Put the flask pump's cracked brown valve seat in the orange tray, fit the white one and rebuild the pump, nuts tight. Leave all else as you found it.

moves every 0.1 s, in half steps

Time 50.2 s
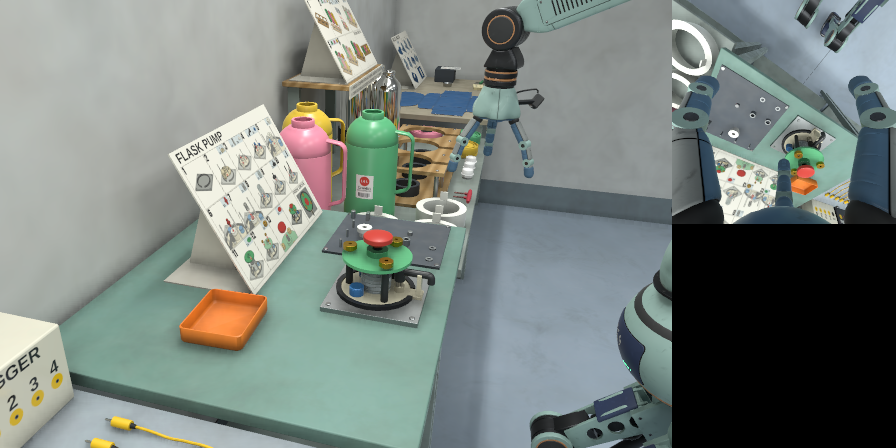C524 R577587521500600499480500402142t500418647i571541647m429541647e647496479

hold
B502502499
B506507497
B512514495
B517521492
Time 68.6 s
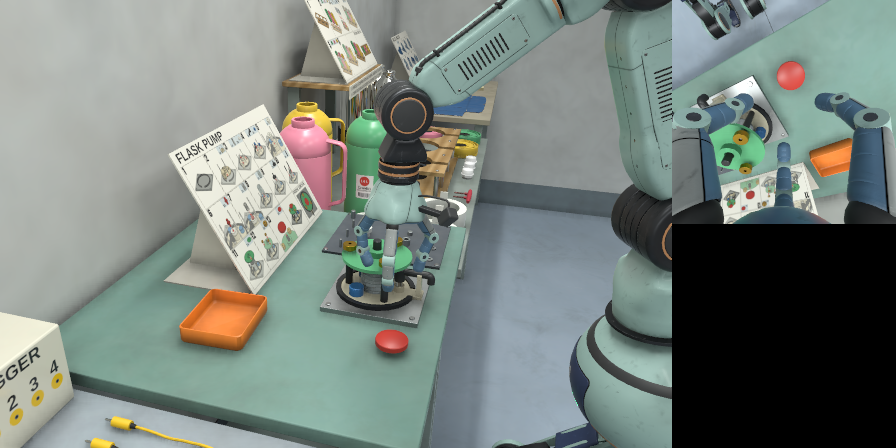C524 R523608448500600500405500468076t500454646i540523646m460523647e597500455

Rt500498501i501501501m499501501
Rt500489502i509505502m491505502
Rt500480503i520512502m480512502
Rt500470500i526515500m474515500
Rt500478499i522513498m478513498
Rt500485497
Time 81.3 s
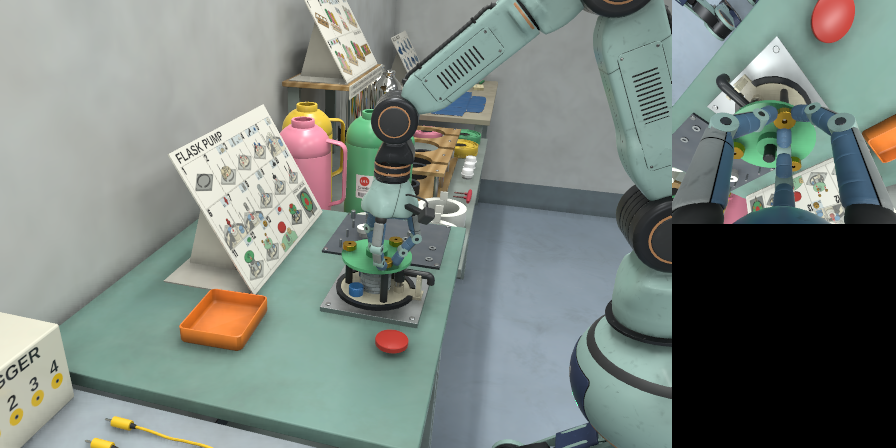C524 R523616472499600500402500482019t500483646i516509646m485509646e592502460

R500500500502382498500
R500500500500384500500
R500498500500382500500
R500498500502380498500
R500498500502380498500
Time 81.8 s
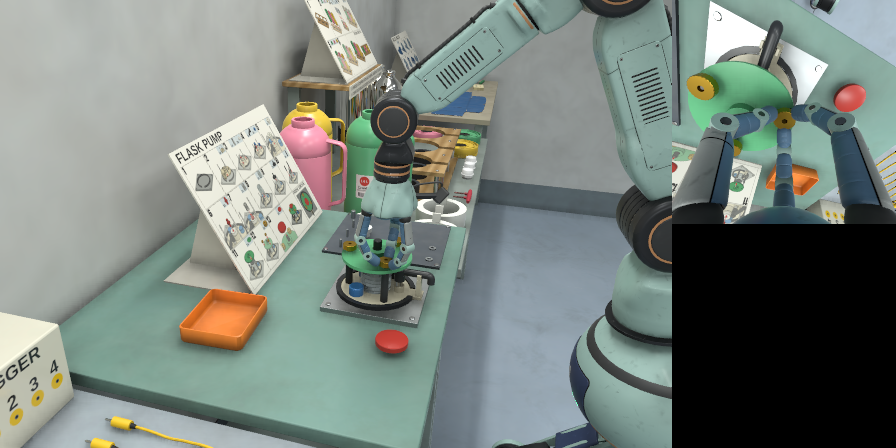C524 R523616472500600500463500407019t500483646i516509646m485509646e592502460

R500500500500384500500
R500500500500382500500
R500498500502382500500t500513494i484489491m517491491
R500498500502382500500t500505498i494496497m506497497
R500500500500390500500t500499500i501500500m499500500
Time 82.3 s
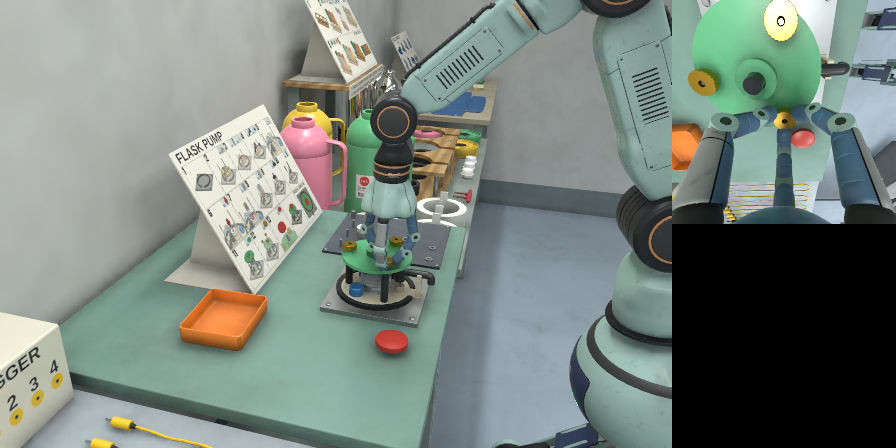C524 R523616472500600500575500433020t500483646i516509646m485509646e592502460

R500500500500430500500t500497500i503501500m498502500
Rt500497500i503501500m498502500
hold
hold
R500500500500500500500t500499500m499500500
Rt500498500i500501500
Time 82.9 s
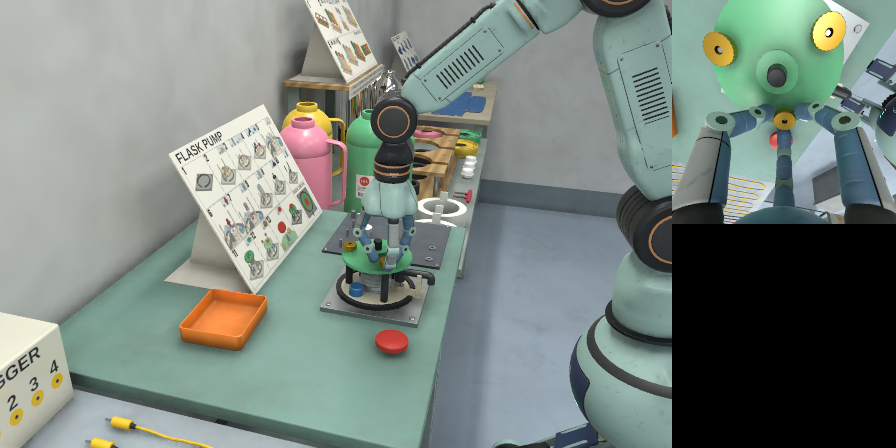C524 R523616472500600500591500459027t500479647i519511646m481511646e592502460

R500498500500526500500m499500500
R500496500500574500500
R500494500500608500500
R500494500498616500500
R500494500498618502500i501500500
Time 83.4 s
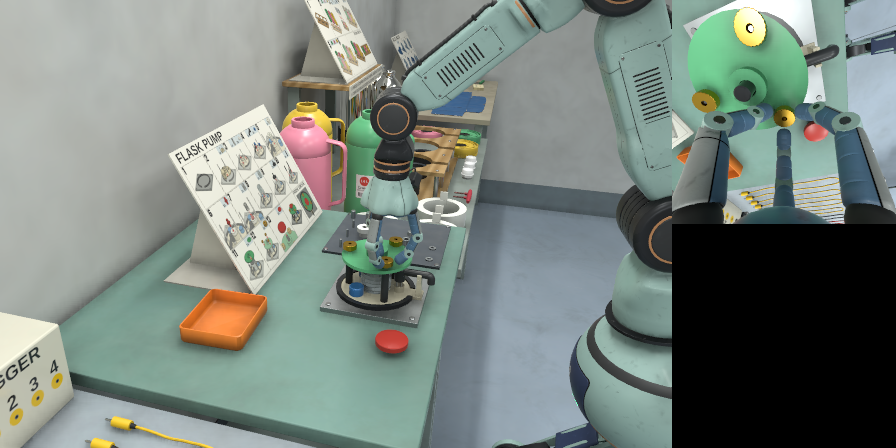C524 R523615472500600500544500410029t500477647i519511647m481511647e593502460

R500496500500618502500
R500498500500620500500
R500500500498618500500
R500500500498618500500
R500500500500618500500
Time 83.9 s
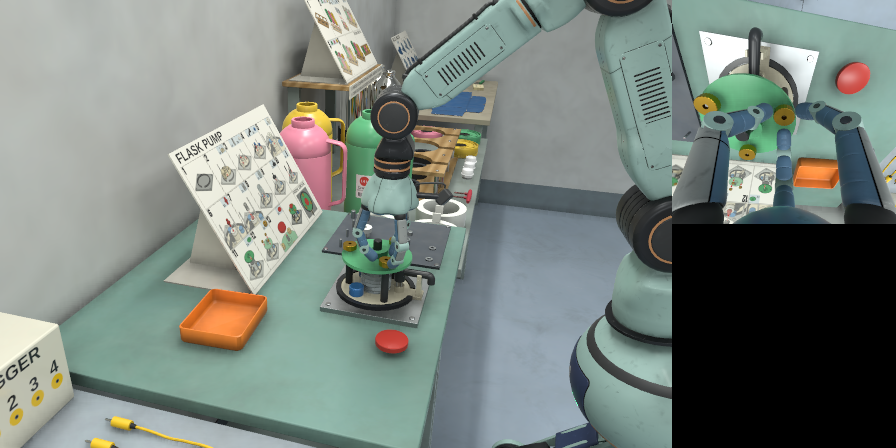C524 R523614472500600500430500428029t500477647i520511647m481511647e593501460

R500500500500618500500
R500500500498618502500
R500500500498618502500
R500500500498620500500
R500500500500618500500
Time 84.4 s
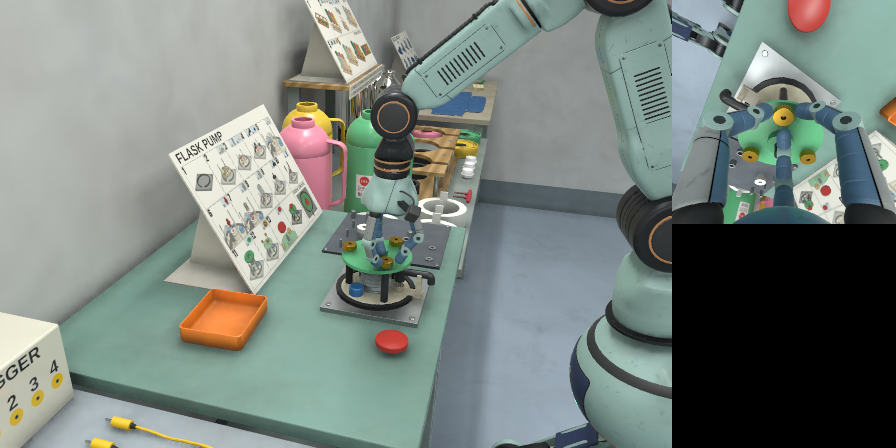C524 R523614472500600500405500532029t500477647i520511647m481511647e593501460

R500500500500618500500
R500500500498616502500
R500500500498618502500
R502500500500616500500
R500500500500618500500
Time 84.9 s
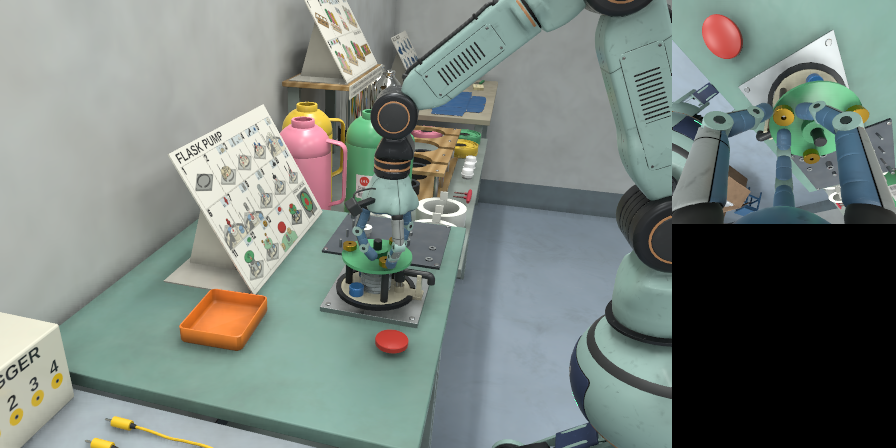C524 R523614472500600500475500597029t500477647i520511647m481511647e593501460

R500500500500620502500
R500502500500618502500
R500504500498616500500
R500506500498618500500
R500506500500620500500t500505500i496498500m504498500
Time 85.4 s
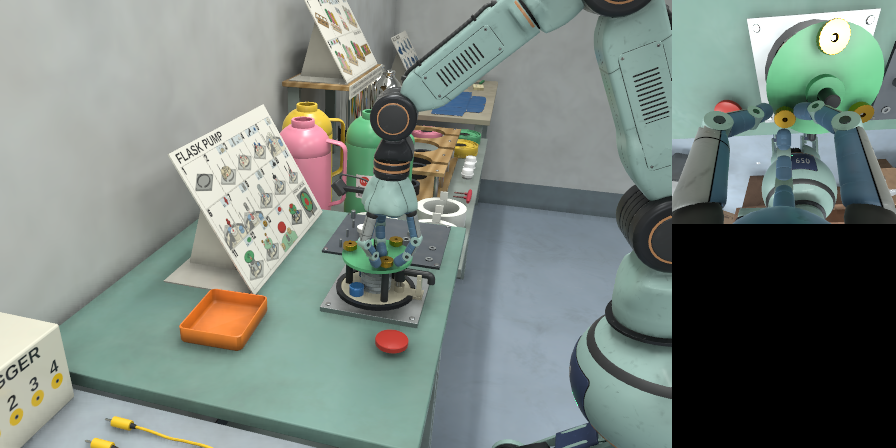C524 R523615472500600500583500556028t500477647i519510646m481511647e593502460

R500506500500616500500
R500506500500564502500t500505500i496498500m504498500
R500502500500470500500t500501500i499500500m501499500
R500500500500406500500t500504498i494497497m506496497
R500502500500384500500t500508496i489493494m512494494
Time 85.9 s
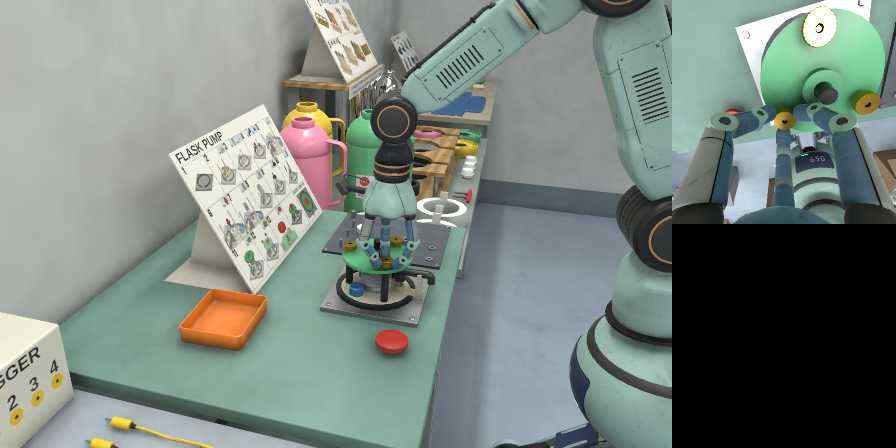C524 R523616472500600500586500551022t500482647i517510647m483509647e592502460

R500500500502380500500t500510495i486491492m515493492
R500500500502380500500i488491493
R500498500500380498500
R500498502500384498500m515495493
R498500502500384500500
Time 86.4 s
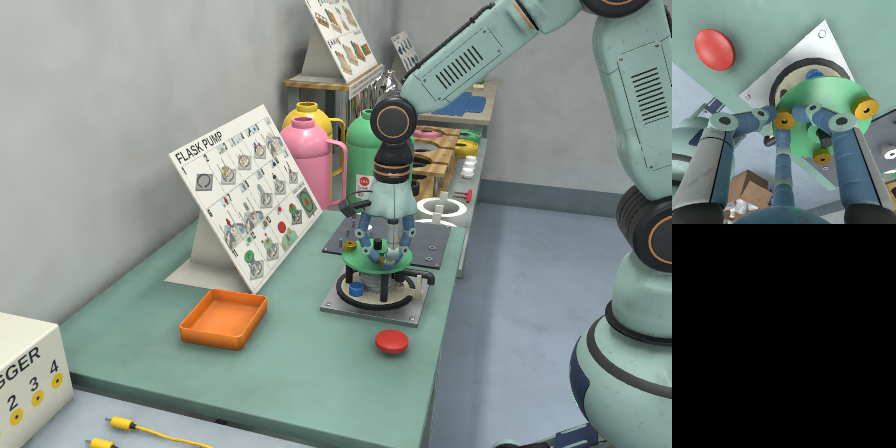C524 R523616472500600500481500598020t500483646i516509646m484508646e592502460

R500498500502382500500i488492494
R500498500502382500500
R500500500500382500500
R500498500500382498500
R500498500502384498500
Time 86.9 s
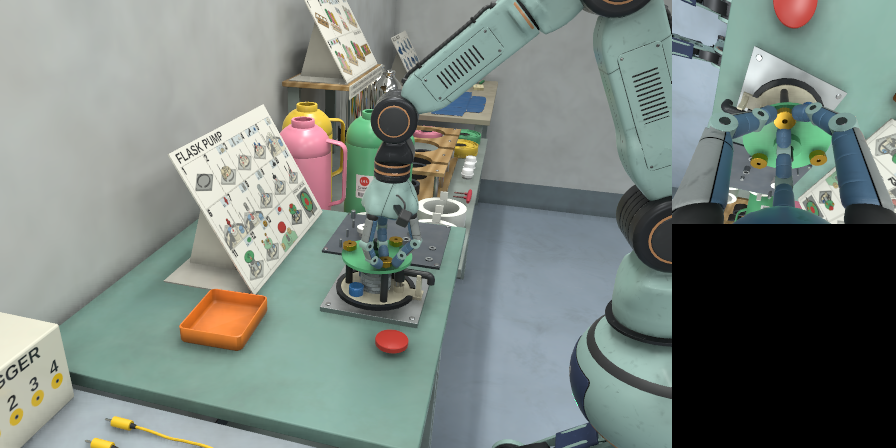C524 R523616472500600500403500526020t500483646i516509646m484509646e592502460

R498500500502382500500
R500498500500382500500
R500498500500382498500
R500500500502382498500
R500500500502382500500
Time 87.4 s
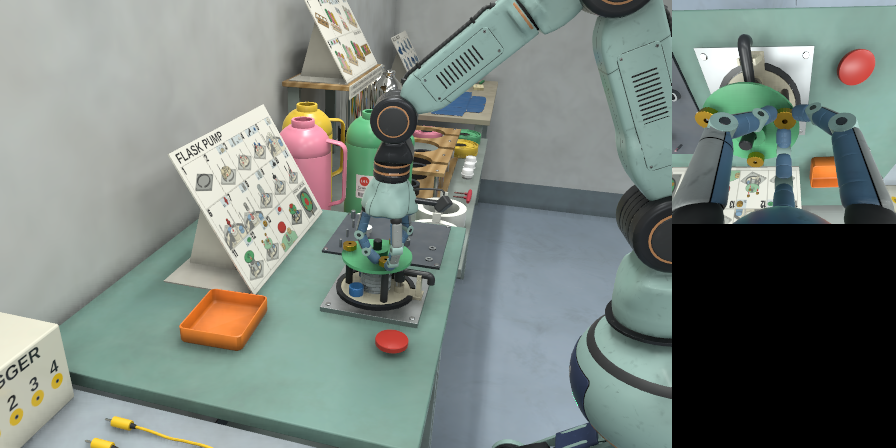C524 R523616472500600500435500424020t500483646i516509646m484509646e592502460

R500498500500382500500
R500498500500384498500
R500500500502382500500
R500498498502380500500
R500498500502382500500
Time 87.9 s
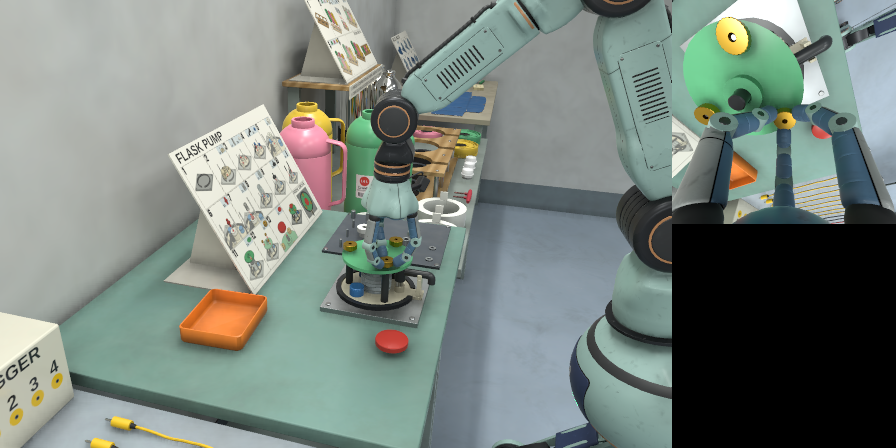C524 R523616472500600500528500404020t500483646i516509646m485509646e592502460

R500500500500382500500t500505498i494496497m507497497
R500498500500380500500t500500499i499500500m501500500
R500498500502436500500t500498500i502501500m498501500
R500496500500532500500t500497500i503501500m498502500
R500494500500596500500
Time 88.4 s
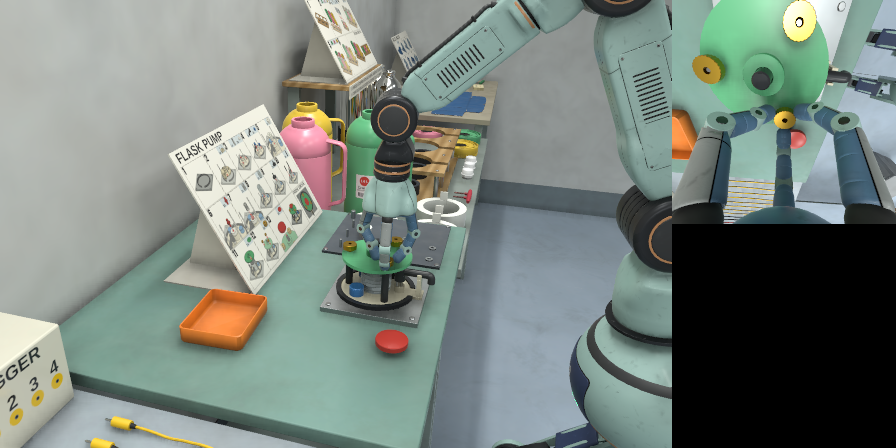C524 R523615472500600500571500429025t500480646i519511646m482510646e592502460

R500494500500616500500
R500494500498618500500m499500500
R500496500498618502500t500499500m499501500
R500498500500618502500t500498500
R500498500500616500500m499501500
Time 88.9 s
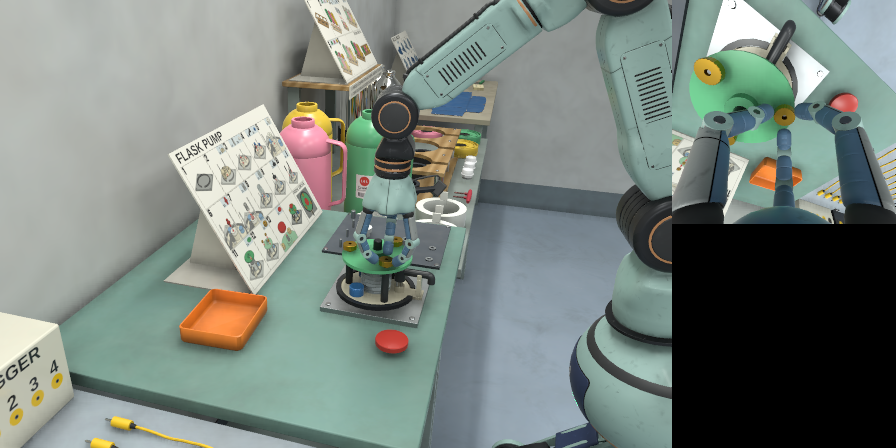C524 R523614472499600500479500402028t500478646i520511646m481511647e593501459

R500500500498620500500t500499501
R500500500498618500500
R500500500498618500500
R500500500500618500500
R500500500500616500500
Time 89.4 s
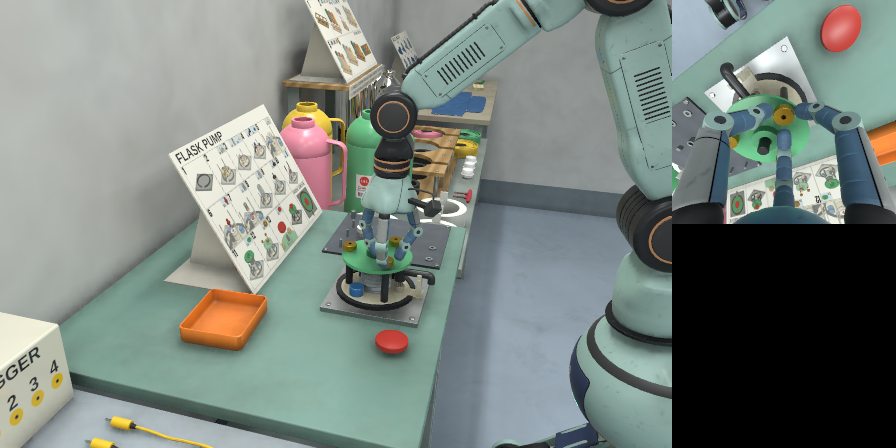C524 R523614472500600500403500476029t500477647i520511646m480512647e593501460

R500500500500618502500
R500500500500618502500
R500500500498620502500
R500500500498618502500i500501500
R502500500498616500500
